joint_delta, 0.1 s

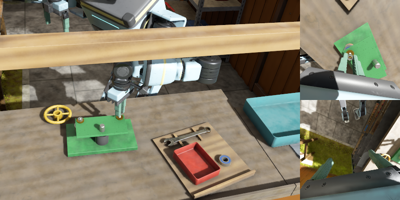R joints 125 28 -59 120 -65 115 -80, 347 -112 1124, 0 0 -100, 0 100 0, 110. L joints 133 69 -99 116 -83 93 144, 441 352 979, 1 0 -100, 99 14 1, 16. Torso joints 402. Base. Camera 1189 995 1848, -64 -44 -63, -62 78 10

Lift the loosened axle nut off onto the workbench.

R497501499502498499499500 L525494501509522516401484 T502 B500500500
